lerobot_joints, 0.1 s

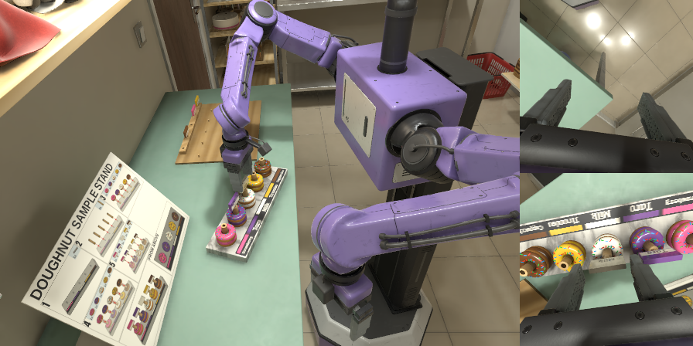R joints 123 15 59 101 -38 -78 123, 450 -13 123, 0 0 -100, 51 86 0, 64. L joints 31 125 146 127 89 89 -172, 335 440 170, 0 0 -100, -34 94 0, 94. Torso joints 777. Base. Camera 472 741 780, -7 -76 -65, -98 18 -10
{"right_j1.pos": 122.8, "right_j2.pos": 15.3, "right_j3.pos": 58.7, "right_j4.pos": 100.8, "right_j5.pos": -38.4, "right_j6.pos": -77.6, "right_j7.pos": 122.6, "right_grip.pos": 68, "left_j1.pos": 31.5, "left_j2.pos": 124.8, "left_j3.pos": 145.8, "left_j4.pos": 127.0, "left_j5.pos": 88.9, "left_j6.pos": 89.2, "left_j7.pos": -171.9, "left_grip.pos": 100, "t1.pos": 777.3, "forward.pos": 0.0, "left.pos": 0.0, "turn_left.pos": 0.0}

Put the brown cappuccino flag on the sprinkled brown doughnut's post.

{"right_j1.pos": 125.0, "right_j2.pos": 22.3, "right_j3.pos": 58.9, "right_j4.pos": 101.5, "right_j5.pos": -36.1, "right_j6.pos": -82.9, "right_j7.pos": 117.6, "right_grip.pos": 71, "left_j1.pos": 31.3, "left_j2.pos": 124.7, "left_j3.pos": 145.9, "left_j4.pos": 127.0, "left_j5.pos": 88.8, "left_j6.pos": 89.2, "left_j7.pos": -171.7, "left_grip.pos": 100, "t1.pos": 778.3, "forward.pos": 0.0, "left.pos": 0.1, "turn_left.pos": 0.0}
